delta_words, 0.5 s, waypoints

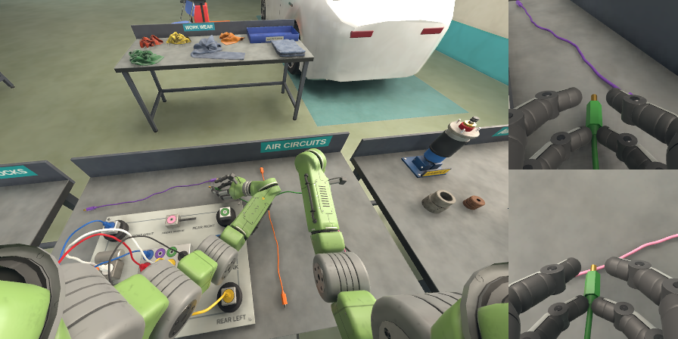R 289 663 370, 45 89 -4, -7 0 -100, 19, tips 19 -17 147, 18 18 147, -18 6 144, -18 -12 147. L -165 693 455, -87 39 29, 32 0 95, 19, tips 18 18 147, 18 -17 146, -18 -8 146, -18 11 147. Base. Camera 736, 0 78 63, 100 0 0

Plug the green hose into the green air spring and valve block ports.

R right 3 up 5 away 2 cw 1 tipleft 1m500484491r500513495 L right 11 up 53 away 25 ccw 1 close 1t500500499i500500500m500522487r500483492 B500500500
